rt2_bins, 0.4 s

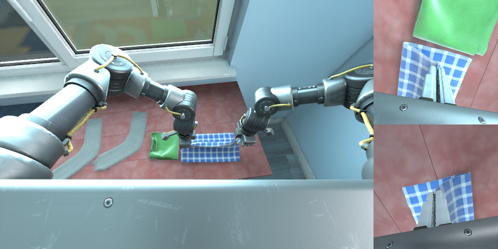R 401 -257 856, -1 0 -100, -100 -4 1, 3. L 389 8 857, 0 0 -100, 100 5 0, 3. Base. Head 0 61. Camera 115 0 1549, 48 0 -88, 0 -100 0

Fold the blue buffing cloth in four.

0 159 129 100 128 128 128 255 159 129 100 128 128 128 254 128 128 128 128 128
